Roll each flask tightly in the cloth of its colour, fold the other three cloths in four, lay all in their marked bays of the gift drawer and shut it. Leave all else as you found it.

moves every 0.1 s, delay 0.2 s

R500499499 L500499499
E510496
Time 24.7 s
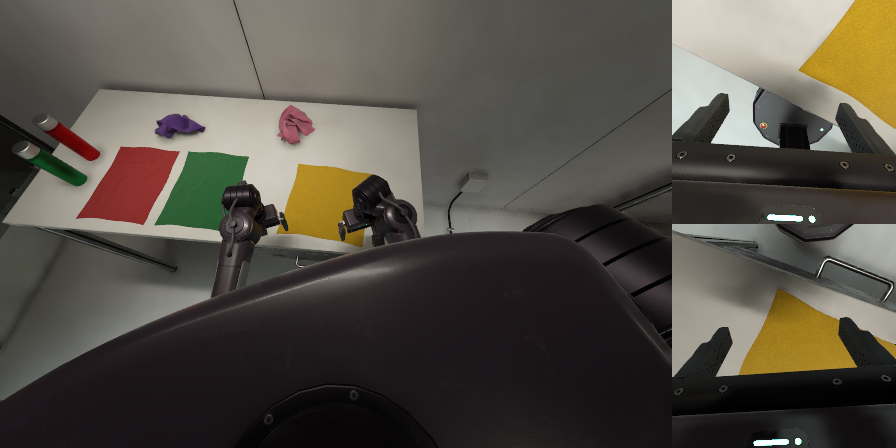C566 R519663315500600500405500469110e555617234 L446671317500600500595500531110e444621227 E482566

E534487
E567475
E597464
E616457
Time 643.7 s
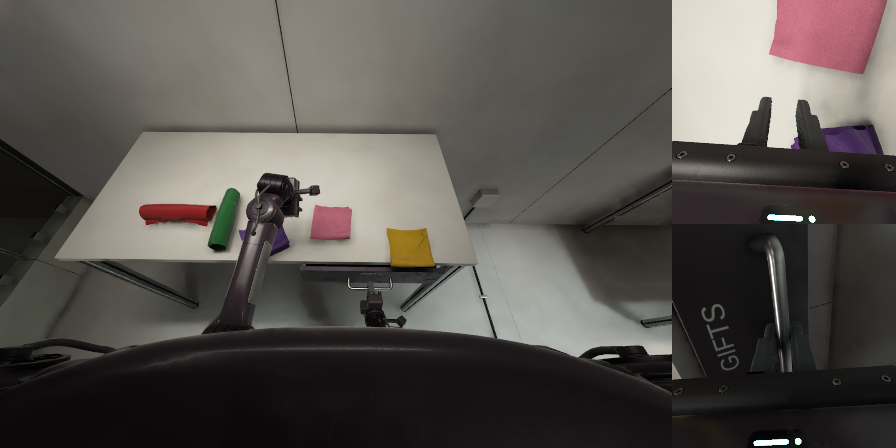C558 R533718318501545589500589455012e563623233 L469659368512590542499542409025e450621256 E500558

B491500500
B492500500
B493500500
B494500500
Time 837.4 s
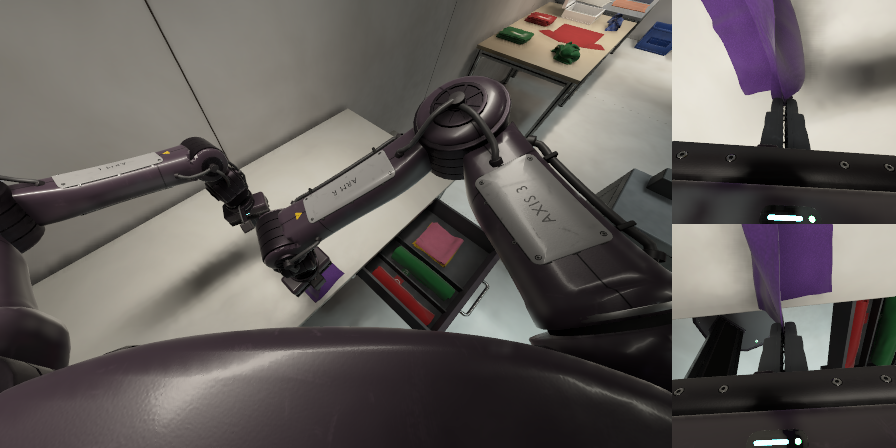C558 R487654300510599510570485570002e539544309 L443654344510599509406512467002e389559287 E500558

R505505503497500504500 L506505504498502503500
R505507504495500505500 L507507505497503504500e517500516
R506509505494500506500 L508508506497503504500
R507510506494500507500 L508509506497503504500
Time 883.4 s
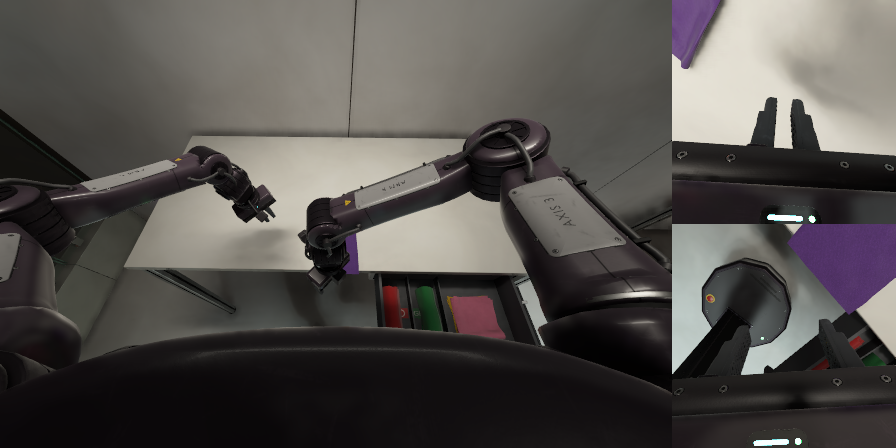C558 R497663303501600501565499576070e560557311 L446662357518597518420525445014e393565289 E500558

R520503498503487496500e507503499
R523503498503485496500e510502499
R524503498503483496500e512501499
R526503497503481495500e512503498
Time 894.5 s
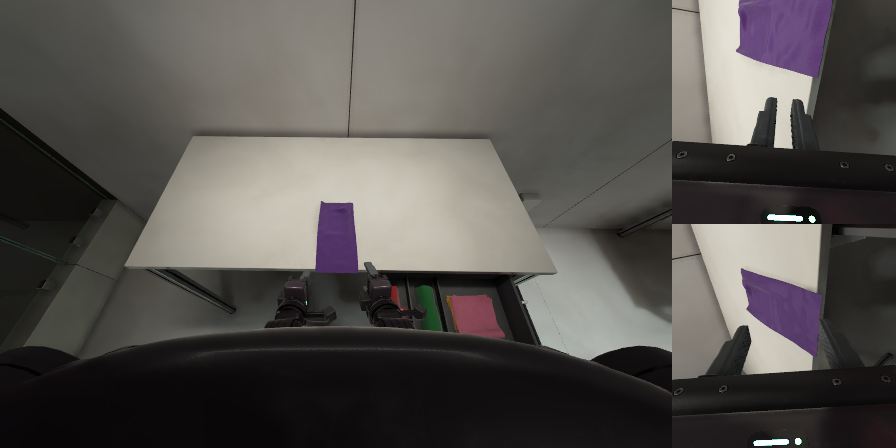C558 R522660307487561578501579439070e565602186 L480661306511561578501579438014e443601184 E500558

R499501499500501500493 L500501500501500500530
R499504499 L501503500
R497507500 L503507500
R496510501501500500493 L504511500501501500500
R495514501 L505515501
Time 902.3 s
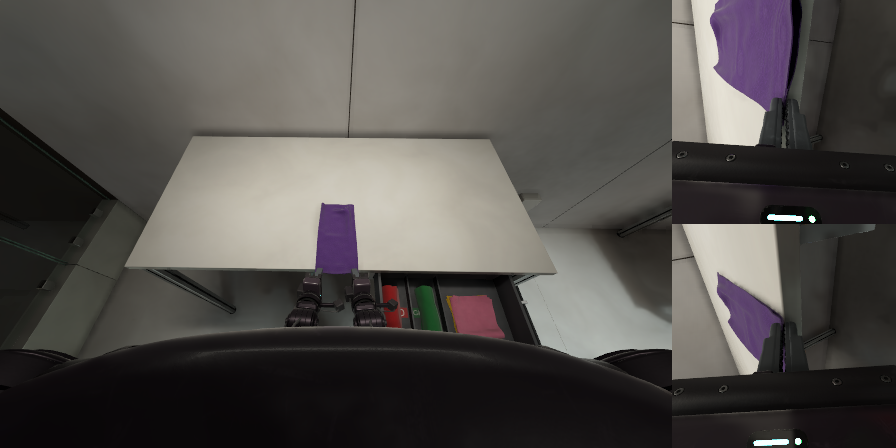C558 R515689321490553584499585447003e555616204 L487689321515553584499584447003e447615204 E500558

hold
R500500499500500500504
L500499499501500500504
hold
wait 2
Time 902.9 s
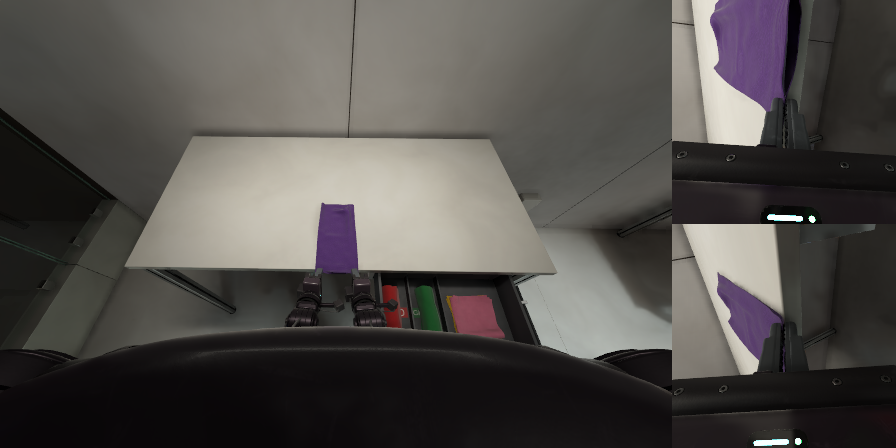C558 R515689321490552584499585447003e555616204 L487689321515552584499585447002e447615204 E500558

hold
hold
hold
R500499499 L500498500
R500497498 L500496499
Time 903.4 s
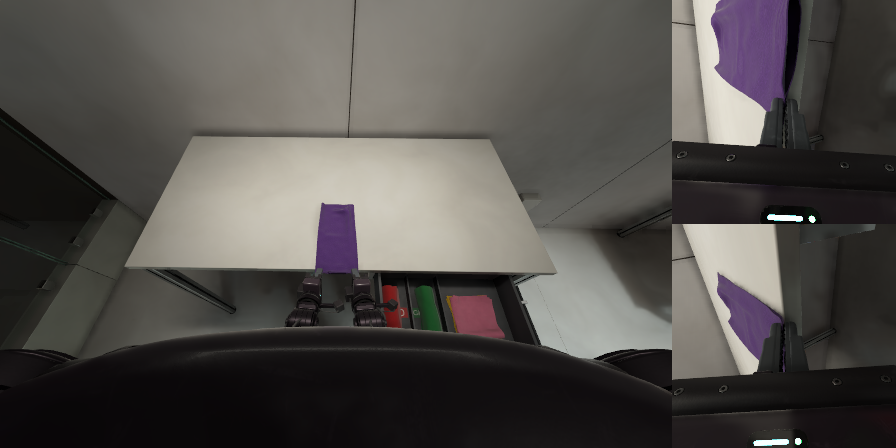C558 R515689321490552584499585447003e555616204 L487689321515552584499585447003e447615204 E500558

R500494498 L500494498
R500491498500501500500 L499491498
R500487498 L499487499499500500500
R500485498499500500500 L500485499
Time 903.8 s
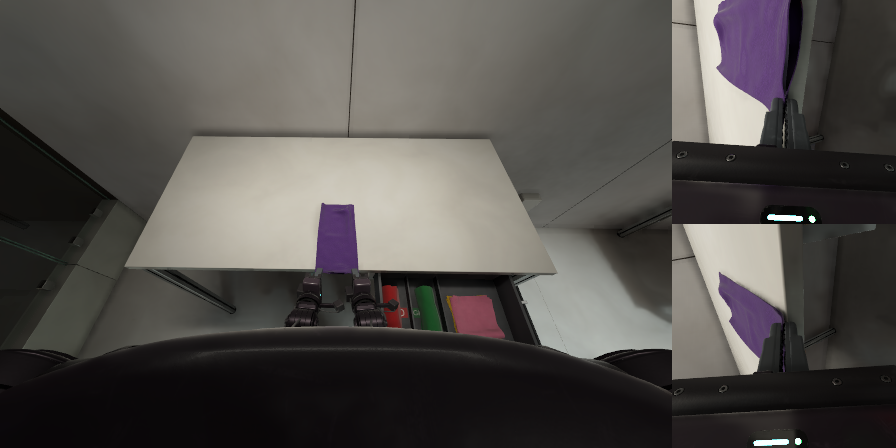C558 R515687320490553584499585447003e555615203 L487687321515552584499585447003e446615203 E500558

R500484499497500500500 L500484499497499500500
R500484500495500500500 L500484500495499500500
R500484501495500500500 L500484501495500500500
R500485502495500500500 L500485501495500500500
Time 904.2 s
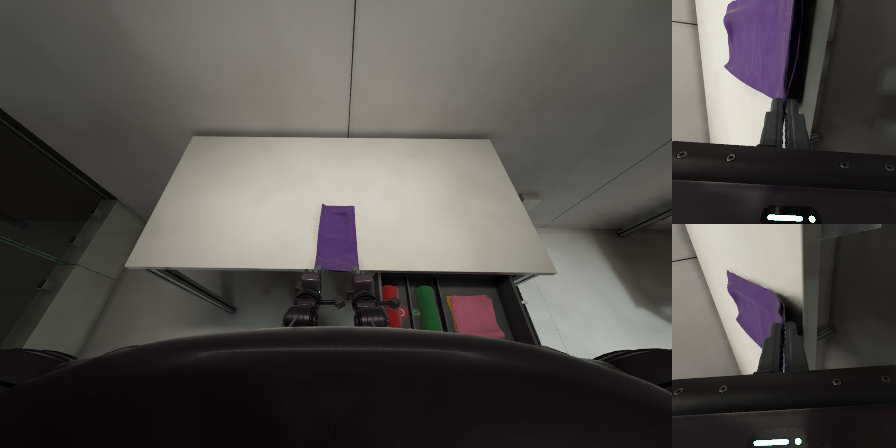C558 R515680320490557582499582443003e555614200 L486680321514557581499582443003e446613201 E500558

R499485502494501500500 L500485502494500500500
R500484503494500500500 L500485502494500500500
R500485503495500500500 L500485503495500500500e508500500
R500485502495500500500 L500485503495500500500
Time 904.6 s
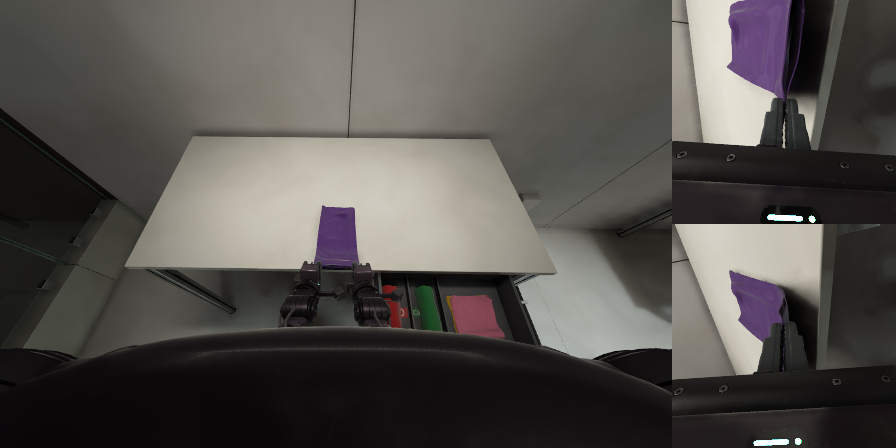C558 R515673321490564577498577436003e554614200 L486673322514563576499577436003e447613200 E500558

R500485502495500501500 L500484502495500501500
R500484503495500501500e491501502 L500484502495500501500
R500484503495500500500 L500484502495500500500
R500485502495500500500 L500485502495500500500
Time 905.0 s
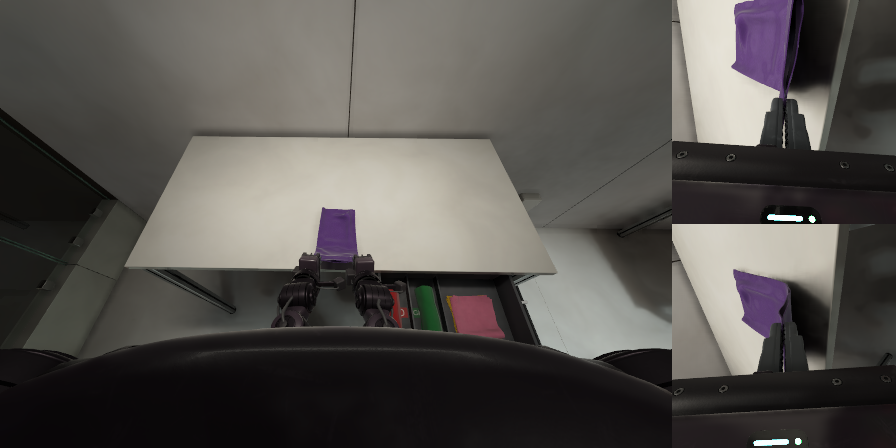C558 R515666322489569571498572430003e551614201 L486666323514569571498572430003e450613201 E500558

R500485502496501500500 L500485503496500500500
R500485502496501500500 L500485503496500500500
R500487502496500500500 L500488502496500500500
R500490501497500500500 L500490501497500500500
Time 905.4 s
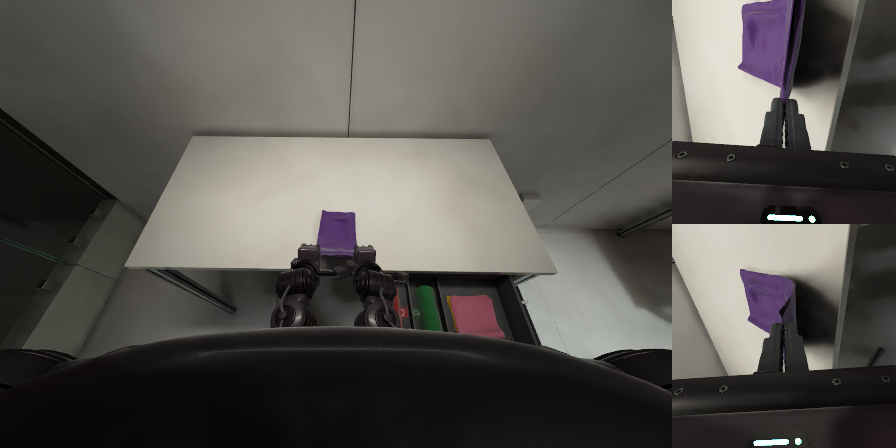C558 R515660324490574567497567426003e549615203 L486660325514574566498567425003e453615204 E500558

R500494500498500500500 L500493500498500500500
R500496500 L500495500
hold
hold
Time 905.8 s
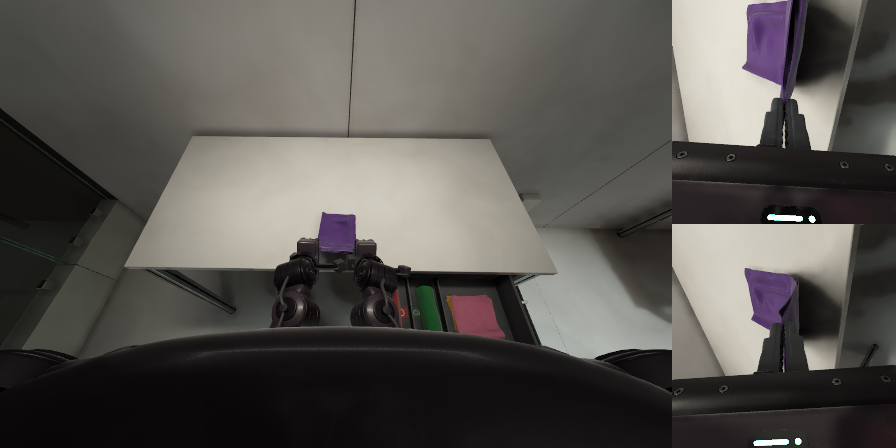C558 R515657324490576564497564423003e548616206 L487657325514576563498564423003e454616206 E500558

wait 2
R500499499
Re512503506
Re529507513
Re536508518
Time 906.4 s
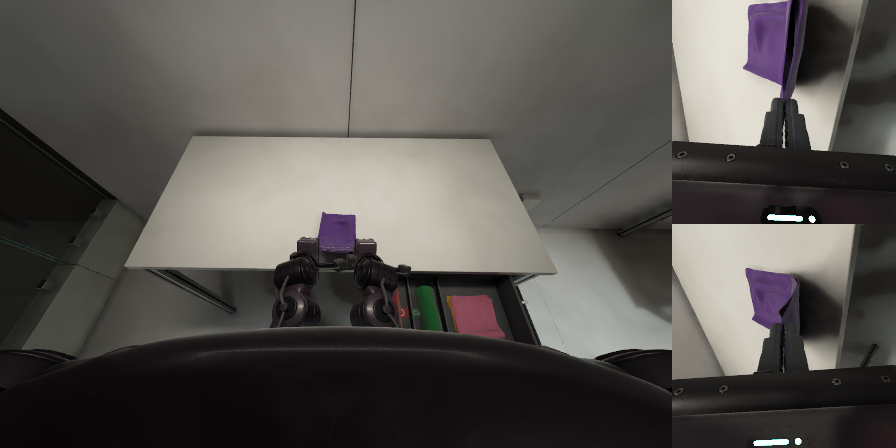C558 R515657324490576564498564423003e550617207 L487657325514576563498564423003e454616206 E500558

Re537507520
Re536505522
Re534502523
R499499499e532500524
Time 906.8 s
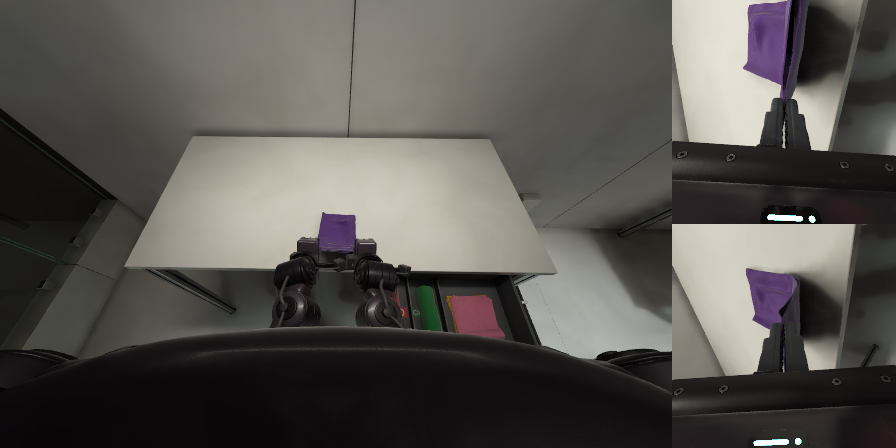C558 R515657324490576564498564423003e566619215 L486656325514576563498564423003e453616206 E500558

Re531498525
Re529496525
Re527494525
Re525493525
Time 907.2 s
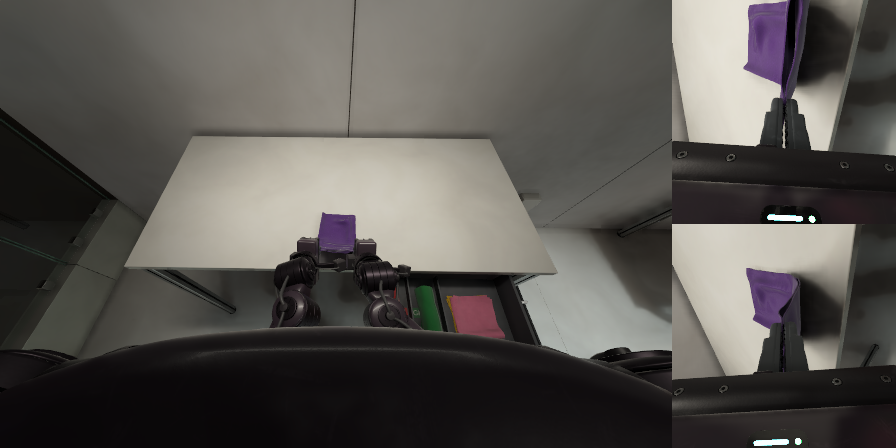C558 R515657324490576564497564423003e580619226 L486657325514576563498564423003e454616206 E500558

R499500500e516495517 L499499500
R499500501499499500500e504499506 L499499502499500500500
R499499504498499500500 L499500505498500500500
R499499508497500500500 L499500508497500500500e500507515
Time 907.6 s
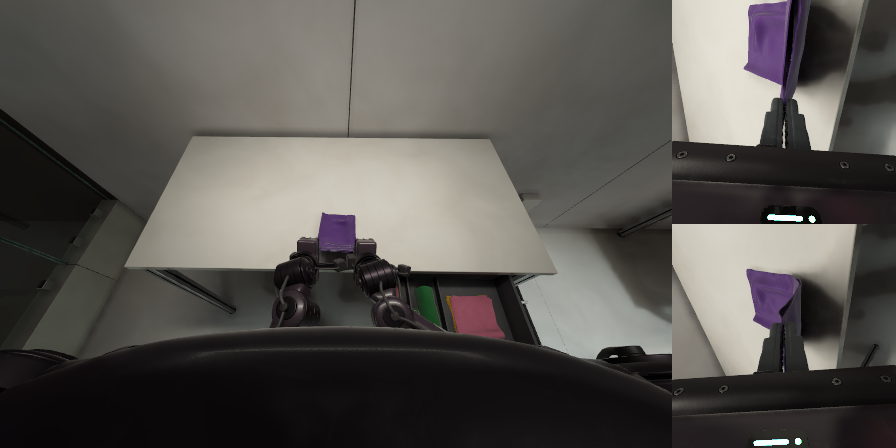C558 R515657325490576564498564423003e587617233 L486657326514576563498564423003e454616207 E500558

R499501512497500500500e491504504 L500500512497500500500e494509522
R499501516496500500500e489505505 L500502515496500500500e496509525
R499501517495500500500e482507502 L499502517495501500500
R499502517495500500500e476508501 L499502518495501500500
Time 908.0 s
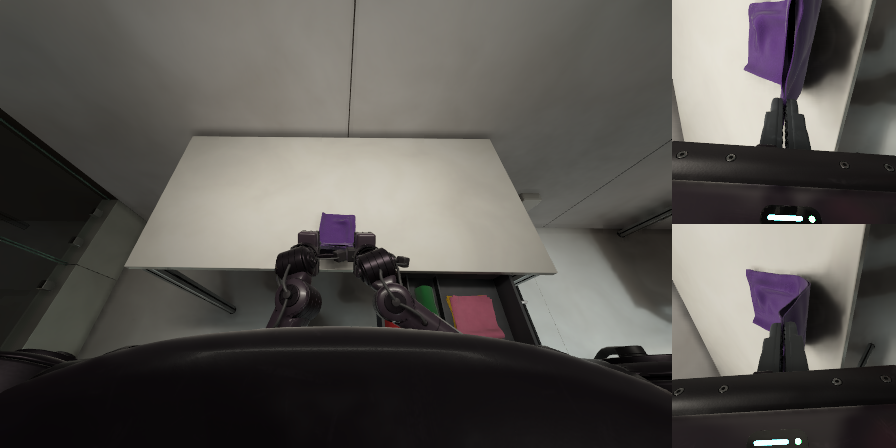C558 R515657331490580560498560420003e583618235 L486657331514579559498560420003e453619215 E500558

R499502516495500500500e474508502 L499502517495500500500
R500502516495500500500 L500503516495500500500
R500504516496501500500 L500505516495500500500
R499506516496501500500 L500506516495501500500e499503525
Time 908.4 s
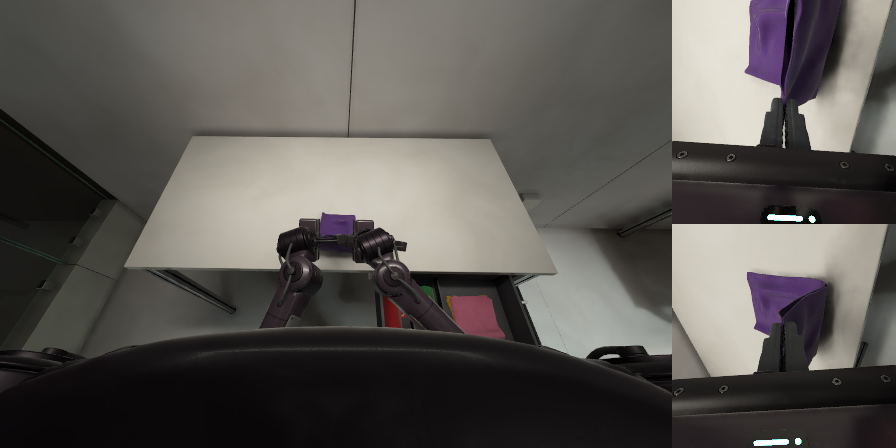C558 R515659338490584553498553415003e572622236 L486659339514584552497553415003e456622226 E500558

R500509515496500500500 L499508515496501500500
R499510514496500501500 L498510514496500500500
R499511513496500501500 L500511513496500500500e501500520
R500512512496500500500 L500512513496501501500e496500520
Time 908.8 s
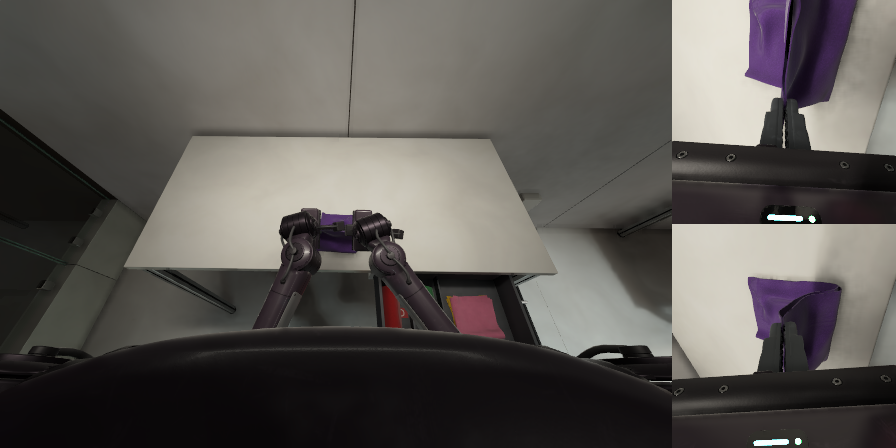C558 R515663345489587547497547412003e563623239 L486663347514588546497547412003e457622235 E500558

R500512512496501500500 L499513513496501500500e499499519
R500513513496501500500 L500512513496500500500e501499518
R500512513496500500500 L500512513496500500500e500498519
R500512513496500500500 L500512513496500500500e500497520
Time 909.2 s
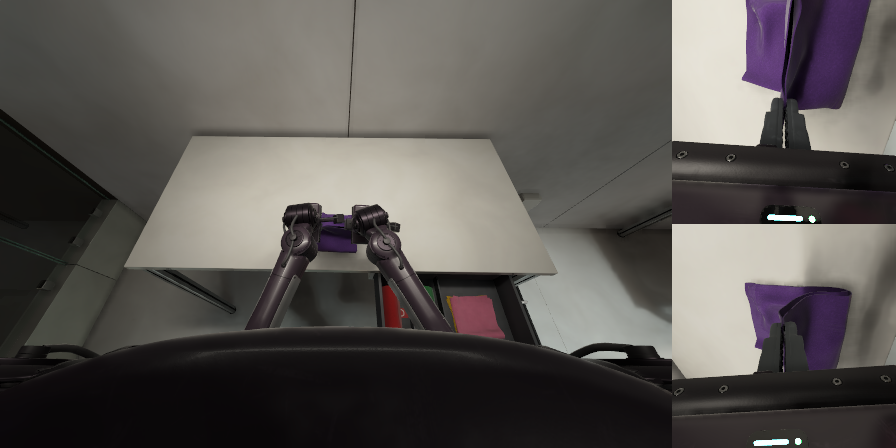C558 R515669352490590542496541409003e556623245 L487669353514590540496541409003e456622244 E500558

R500511513496500500500 L500511513496500500500e501497521
R500511513496501500500 L500511513496500500500e500496522
R501511513496501500500 L500511513496501500500e500495523
R500511513496500500500 L499511513496501500500e500493524
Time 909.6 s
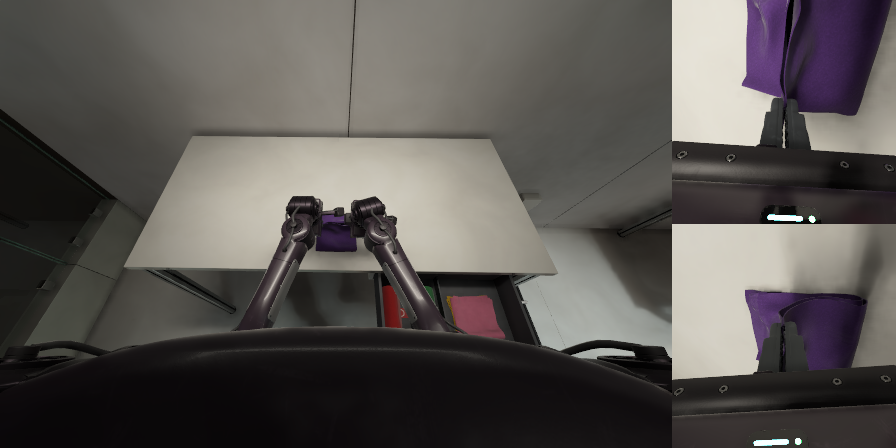C558 R515674358490593535496535407003e551622252 L487674359514593534496535407003e456621253 E500558

R500511513496500500500 L499510513496500500500e500492525
R500510512496501500500 L500510513496500500500e499491526
R501509510497501500500 L500509511496501500500e499492524
R500507508497500501500 L499507509497501500500e500492520
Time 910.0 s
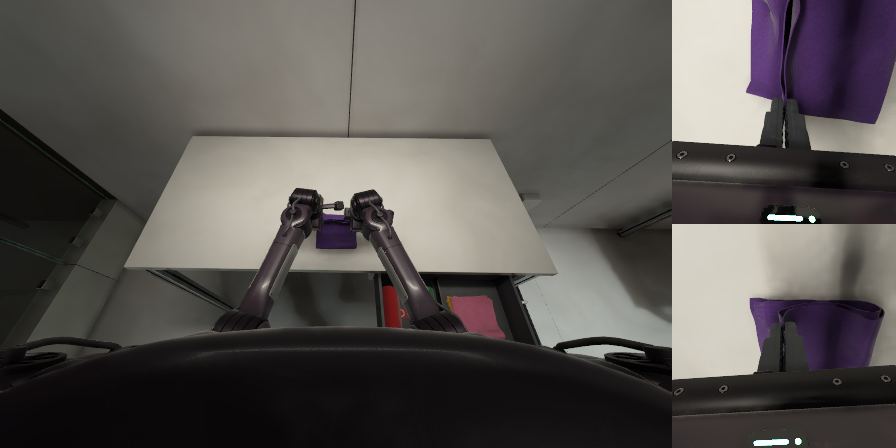C558 R515680364490595529495529404003e547619261 L487680366514595528495529404003e455618263 E500558

R500505505 L500505505
R500502503499500500500 L500502503499500500500
L500500500
L500499499
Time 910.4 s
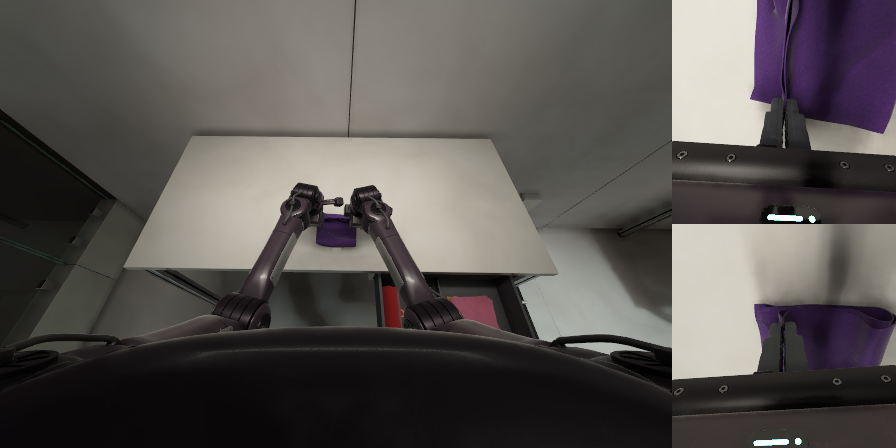C558 R515683367489596526495526404003e546617265 L487683369514596525494526404003e455615268 E500558

hold
hold
R500500500 L500499500
R500500501 L500500501
R500500501499501500500 L500500501
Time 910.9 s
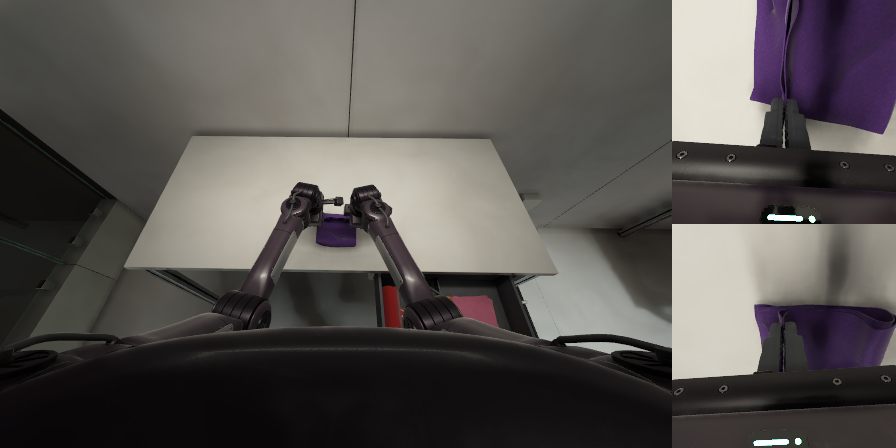C558 R515682367489596526495526404003e546616266 L487683369514596525494526404003e455615269 E500558

R501501502 L500501502499500500500
R501501503499500500500 L500501503
R500501504499500500500 L500501504499500500500
R500501505499500500500 L500501505498500500500
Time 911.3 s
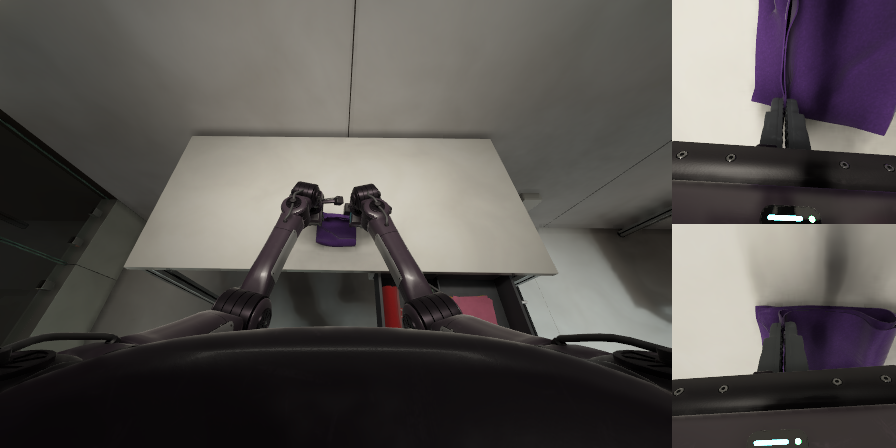C558 R515683368489596525494525403003e545615268 L487683370514596524494525403003e456614271 E500558

R500502505498500500500 L500501505
R500502505 L500501505499500500500
R501501504499500500500 L500501504
R501501503 L500501503499500500500
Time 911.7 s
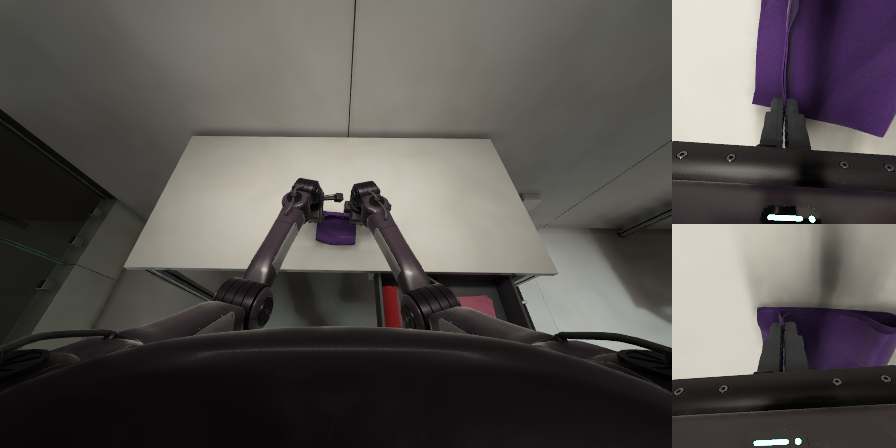C558 R515684371489597523494522403003e544613272 L487684373514597522494523403003e457611275 E500558

R500500503499501500500 L500501502
R500500502 L499500501
L499499500
hold
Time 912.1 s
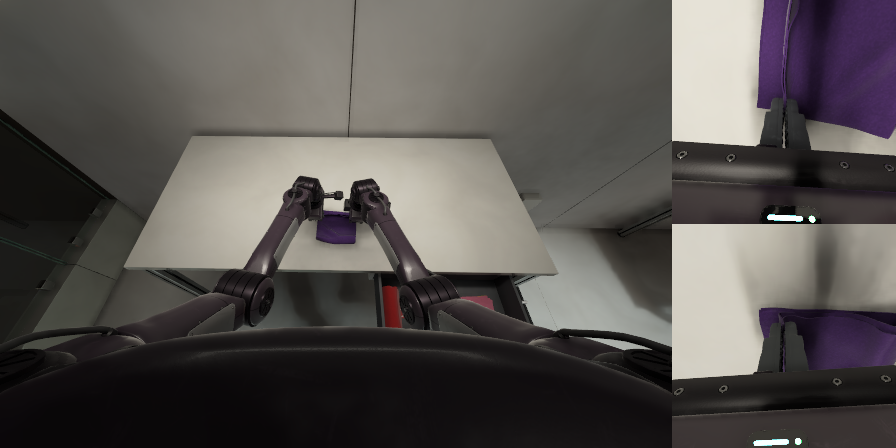C558 R515685373489597522493521402003e544611275 L487685375514597521494522403003e457610278 E500558

L500499499
hold
R501500499
hold
hold
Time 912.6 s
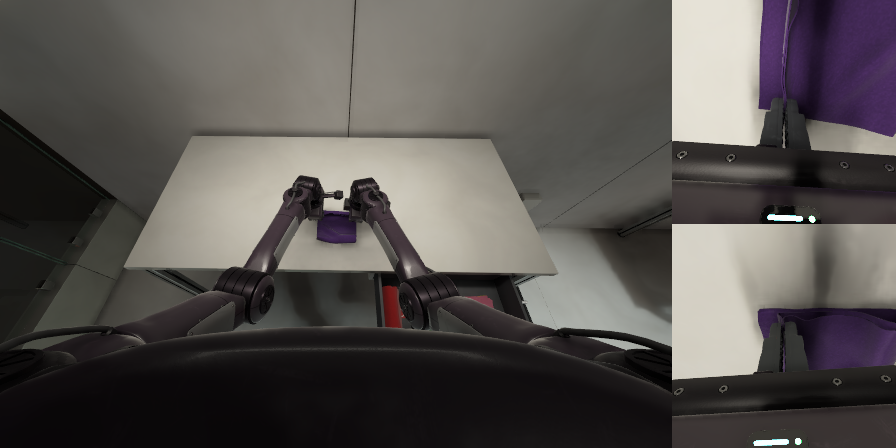C558 R515685373489597521493521402003e544611275 L487685375514597521494522403003e457609278 E500558

hold
R500499498500500500522 L499499498499500500522
hold
R500499499 L500499499
hold
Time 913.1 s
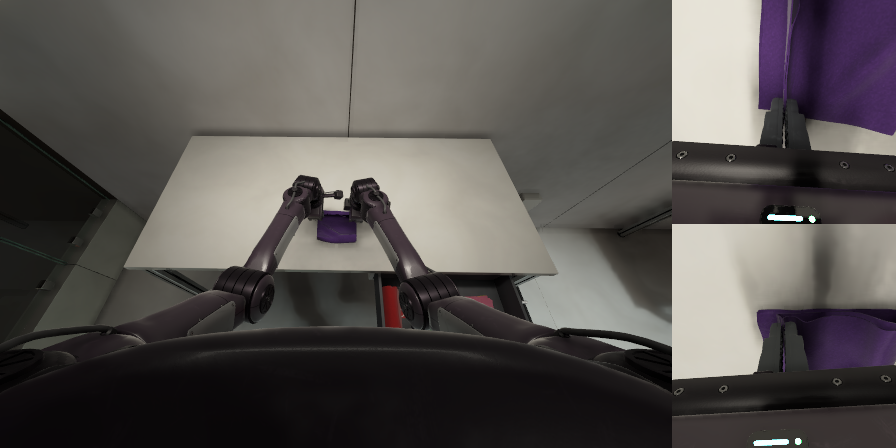C558 R515685373489597521493521402003e544611275 L487685375514597520494521402003e457609279 E500558

hold
hold
hold
hold
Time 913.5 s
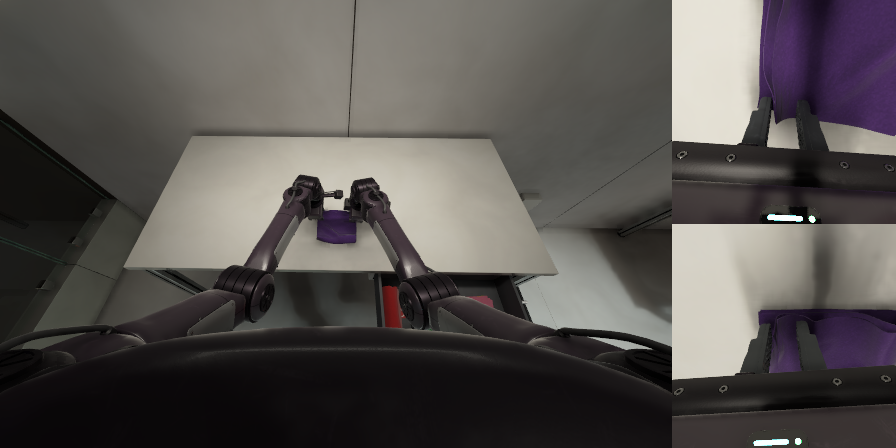C558 R515685373489597521493521402025e544611275 L487685375514597520494521402025e457609279 E500558

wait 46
R500498498
L500498497
R500499498
L499499498
hold
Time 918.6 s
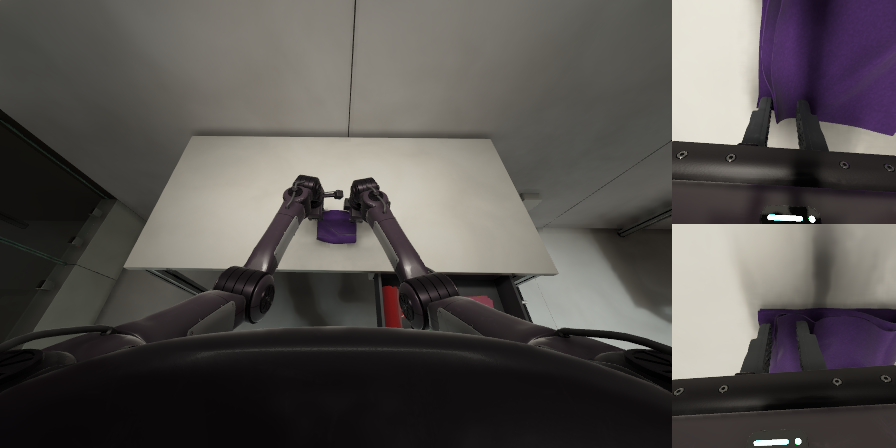C558 R515685373489597521493521402025e544611275 L487685375514597520494521402025e457609278 E500558

hold
R500499500 L500499500
R500499502 L500499502
R500499504 L500499504501500501500
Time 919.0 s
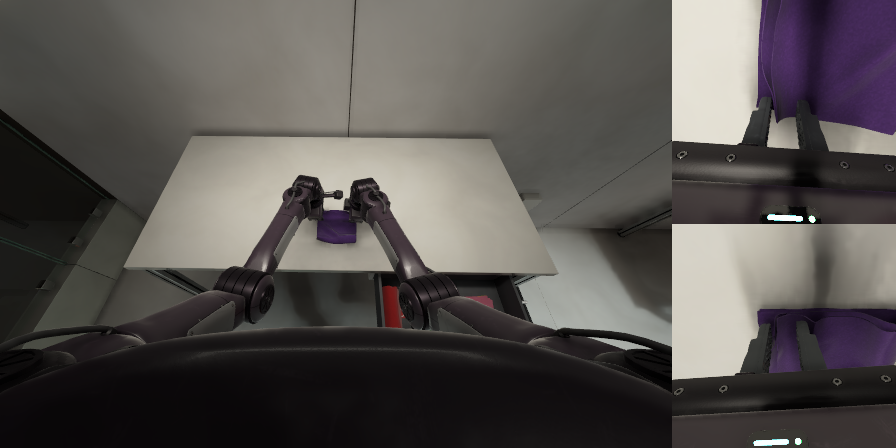C558 R515685373489597521493521402025e544611275 L487685375514597520494521402025e457609279 E500558

R500499506500499500500 L500500507
R501499509 L500499510
R501499512 L501498511
R501497512 L501497512
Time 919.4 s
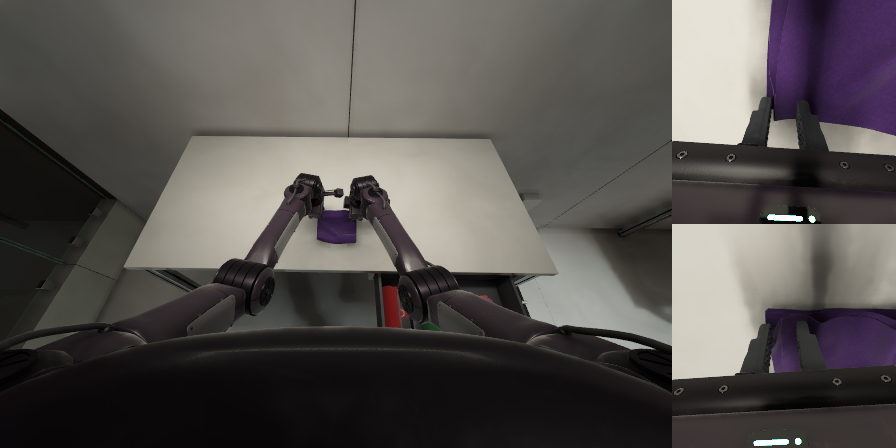C558 R516686377489597521494521402025e543608280 L487686379513597520494521402025e457605283 E500558

R501494511501500500500 L500495511501500500500
R501490506502500500500 L500489506502500500500
R500485501503500500500 L500484500503500499500
R500483497504500500500 L499483496504499499500
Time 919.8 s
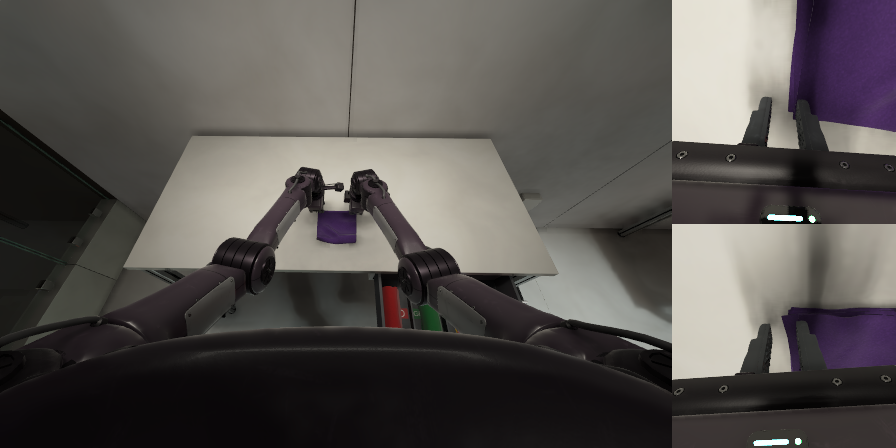C558 R516684382489597522494522403025e543604284 L487684384513597522494522403025e458600288 E500558

R500483496505500500500 L499484496505499500500
R501485496505500500500 L499485496505500500500
R502486495505499499500 L498486495505500500500
R502487493505499499500 L498487493505500500500
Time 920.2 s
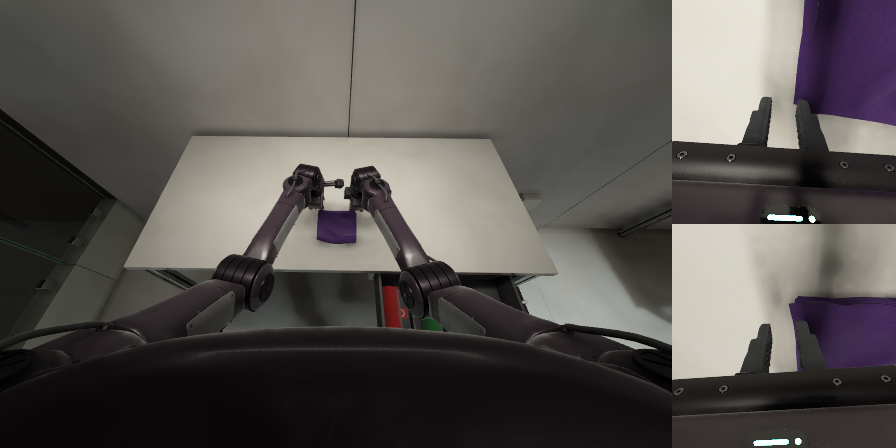C558 R516677382489595529494529404025e544609279 L487677384513595528495529404025e457607281 E500558

R501488491505500500500 L499487490505500500500
R501488489505500500500 L499488488505499500500
R502489488505500500500 L498490488505499500500
R501491487504500500500 L498491488504500499500
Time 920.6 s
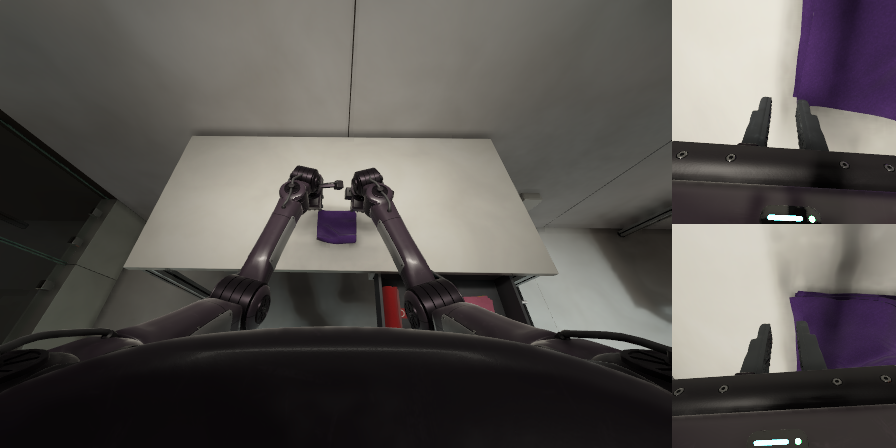C558 R516671378490593536495536407025e547614270 L486671380513593536495536407025e454613272 E500558

R501492487504499500500 L498492487504500499500
R502493488504499500500e502506486 L497493487504500500500
R502494487503500500500 L498494487503500500500
R501494486503500500500 L498494486503500500500
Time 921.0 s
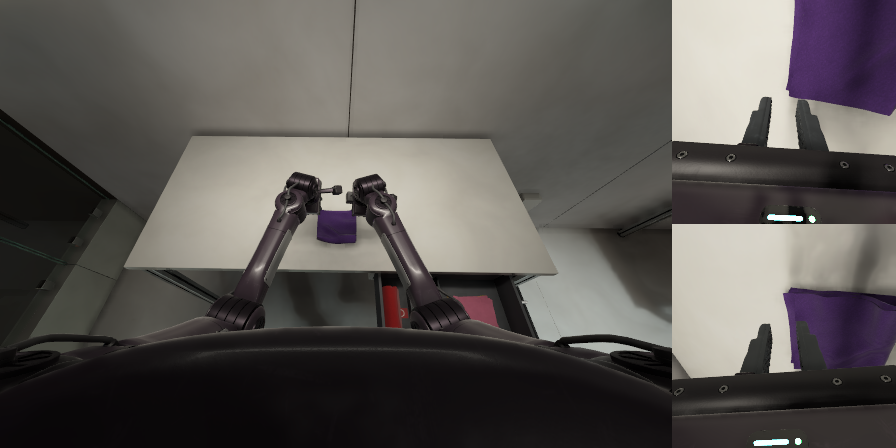C558 R517668373489590542496542409025e550618263 L485668375514590542496542410025e451618264 E500558

R502495487503500499500 L498495486503500500500
R501496489503500499500 L499496488503500500500e499504488
R501497491502500500500 L499497491
R501498493 L499498494501500500500
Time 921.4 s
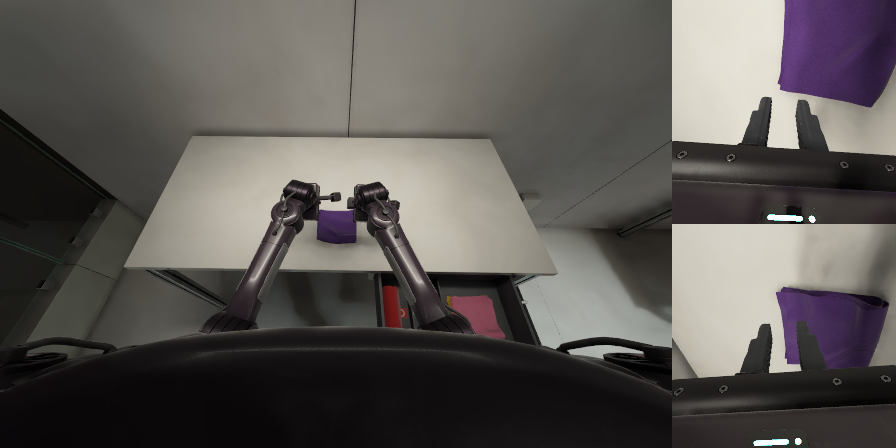C558 R518666368490588546496546411025e553621257 L484666370514588546496546412025e450620258 E500558

R501499496 L499498496
R500499498
hold
R500499498501500500500
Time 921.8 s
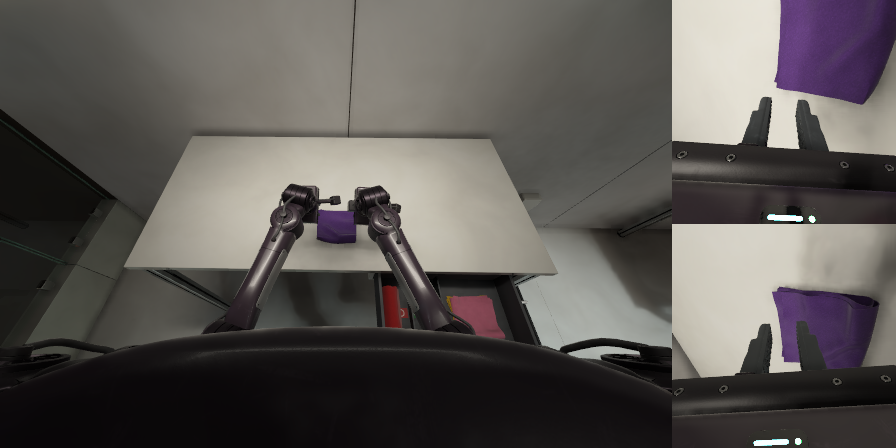C558 R518666366490588547496546412025e553621255 L484665368514588546496547412025e449621256 E500558

hold
hold
R500499499501500500528 L500499498501500500528
R499499498502500500500 L500500498503500500500
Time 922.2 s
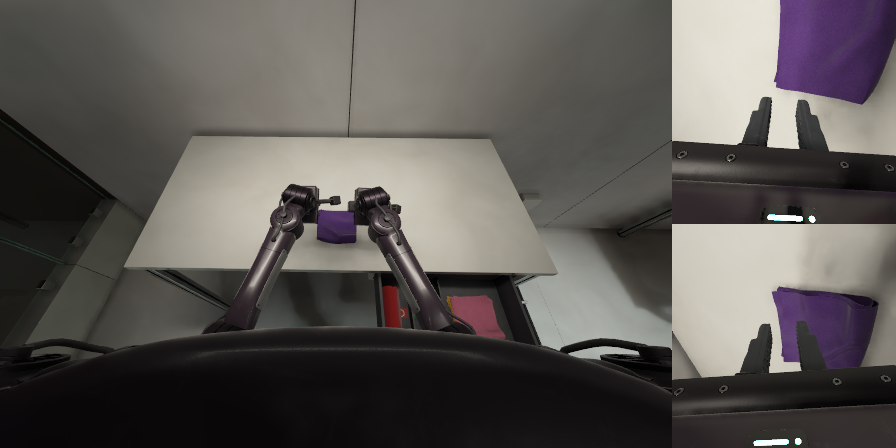C558 R518666366490588547496547412025e554621254 L484665368514588546496547412025e449621256 E500558

R499499497505500500500 L501500496505500500500
R499499496507500500500 L502499495507500499500
R498501494509500499500 L502500494509500499500
R498502494511500499500 L502502494511500499500
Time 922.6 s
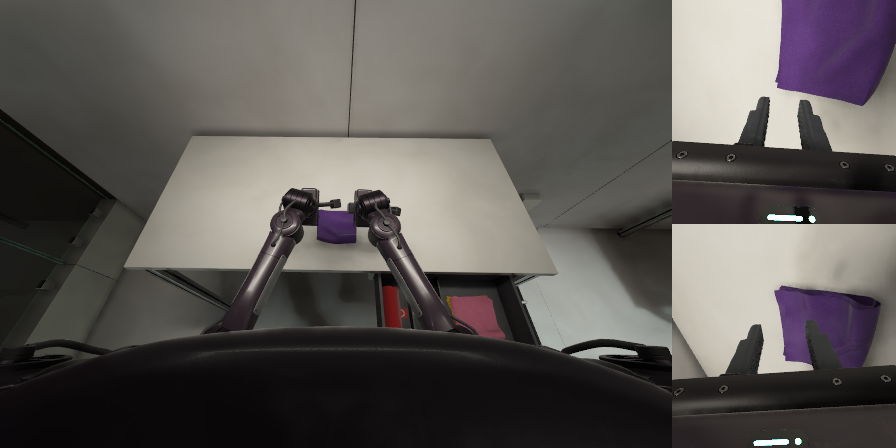C558 R518666365490584553496553415053e556622251 L485666367514584552496553415043e447622252 E500558

R498504494512500500500 L503505494512500499500
R498505495513501500500 L503505494513500500500
R497507496513501500500 L502507495513500500500
R498508497513500499500 L501509497512500499500
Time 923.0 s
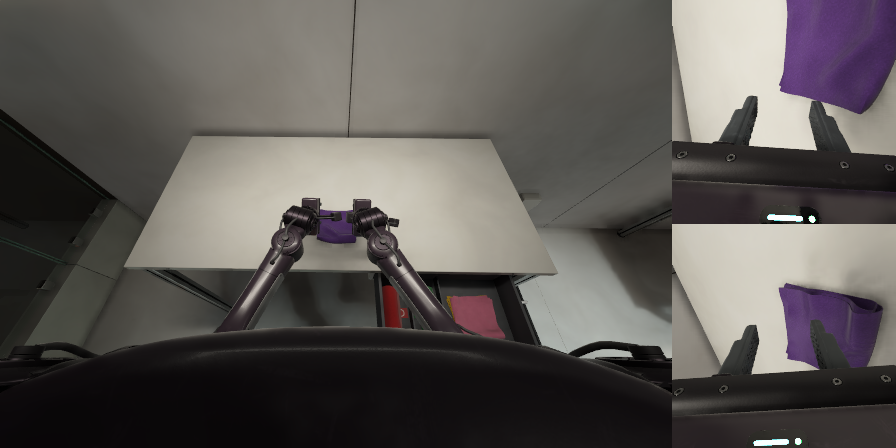C558 R517667363491573567496567426053e563623246 L486667365515573567497568426053e441623245 E500558

R499511496511500499500 L502511497511501499500
R499513497509500500500 L502512498510501500500
R498514498506500500500 L501515498507500500500
R499515498504501500500 L500515498504500499500
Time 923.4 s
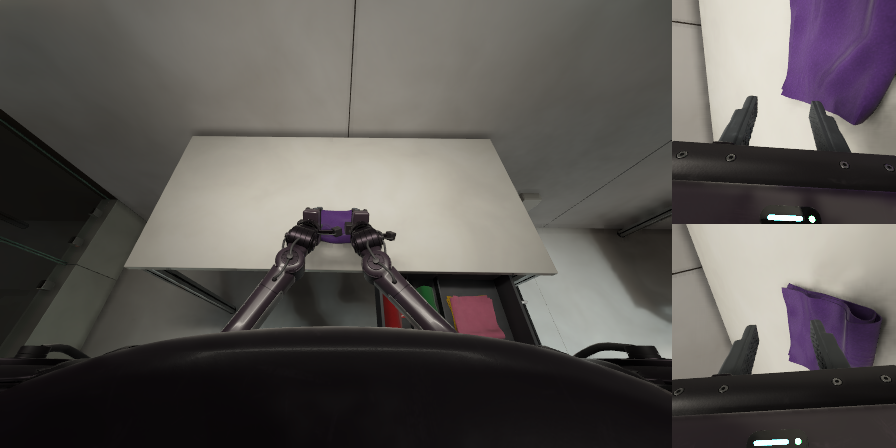C558 R516672363492561579497579439053e565623243 L487673364516561578497579439053e438623241 E500558

R499513498503501500500 L501513498
R499511498 L501510499501501500500
R500507498501500500500 L501507499
R500504499 L500504499501500500500
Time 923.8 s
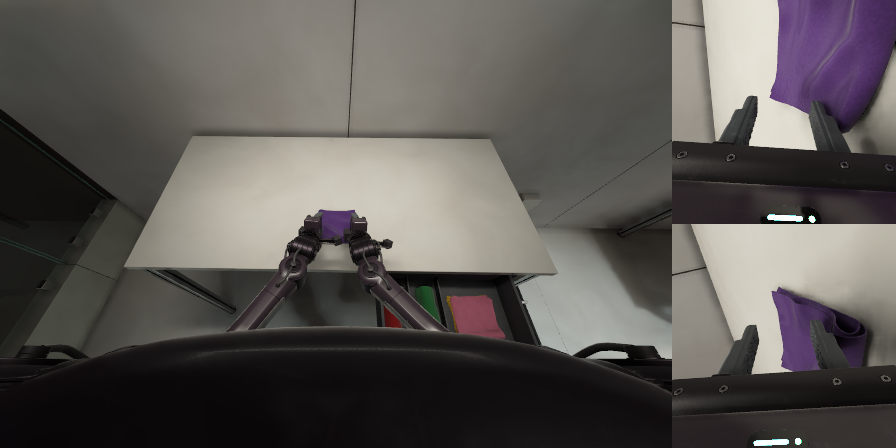C558 R515679362493558581496581442053e564623243 L487679364517557580497582442053e439623241 E500558

hold
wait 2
R500500499 L500500499
R500501499 L500501499
R500502499 L500501499
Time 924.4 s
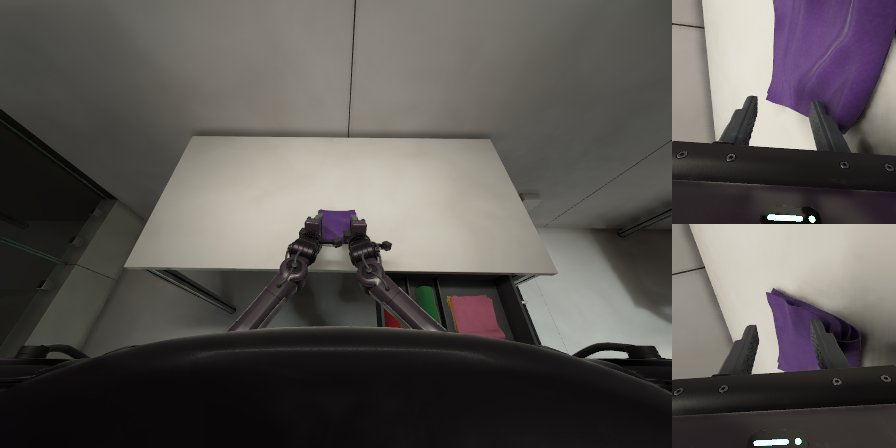C558 R515680362493557582496582443053e563623244 L487680364517557581497582443053e439623242 E500558

R500503499 L500501499
R500503499 L500501499
R500504499 L500501499
R500505497 L500501497
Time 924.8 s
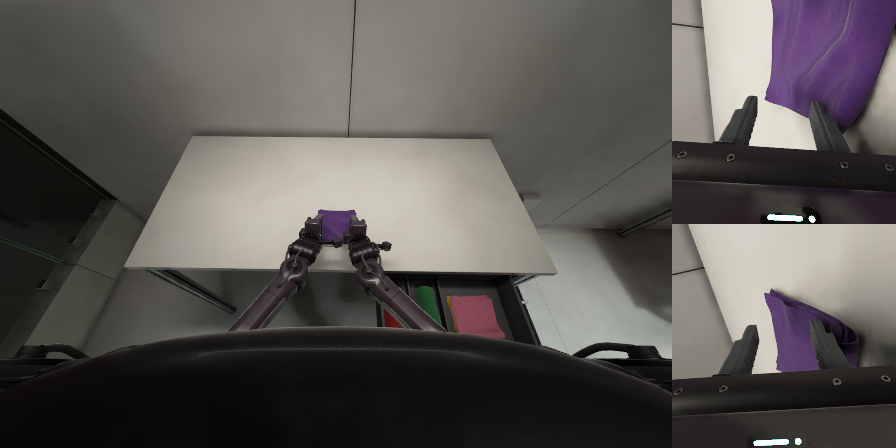C558 R515681362493557582496582443052e563623244 L487681364517557581497582443053e439623242 E500558

R501505493 L500502493
R501504489 L500502490
R501504487499499499500 L500502488500499500500
R501504487 L500502488
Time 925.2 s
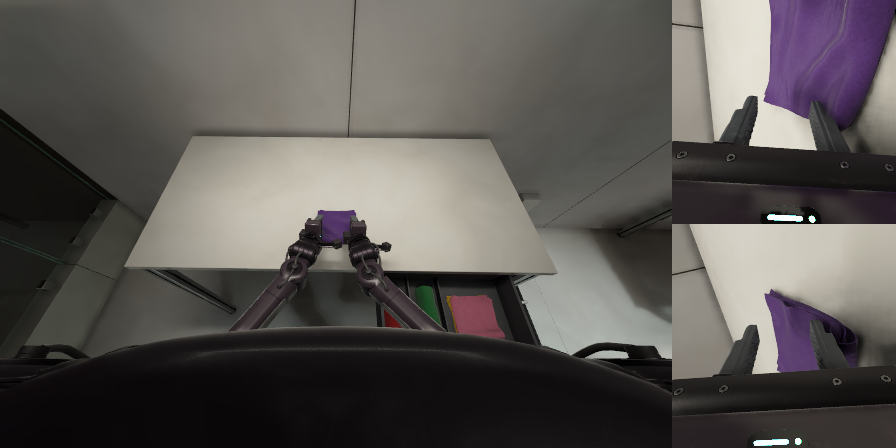C558 R515681361492556582496582443052e564623243 L487681362517556581497582443052e439623240 E500558

R501504487 L500502488
R500504487499499500500 L500502488
R500504488 L499502488
R500504488 L499502489499499501500
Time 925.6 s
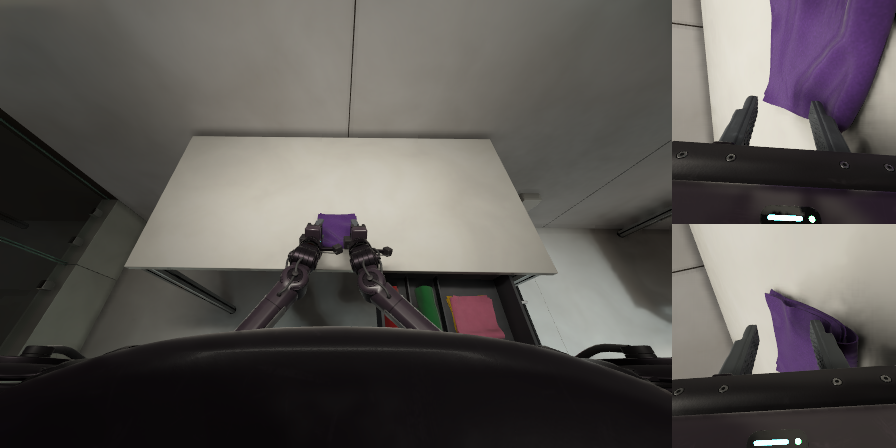C558 R516681357492556582497582443052e566623240 L487681358517556581498582443052e438623237 E500558

R500504487 L499502489
R501504487 L500502488
R501504487499499500500 L499502488500499500500
R500504487 L499502488
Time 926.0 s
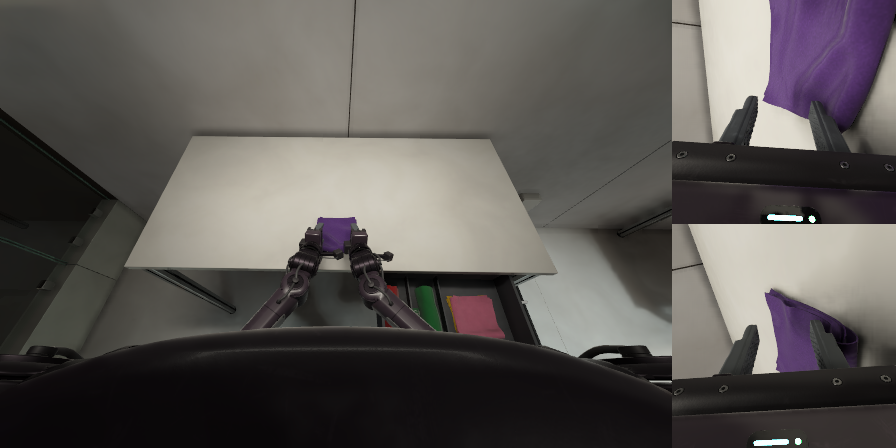C558 R515681353491556582497582444052e567623236 L487681354516556581498582443052e437623233 E500558

R500504488 L500501488
R501504488 L500502488
R501505487 L499502488
R500504487499499500500 L499502488
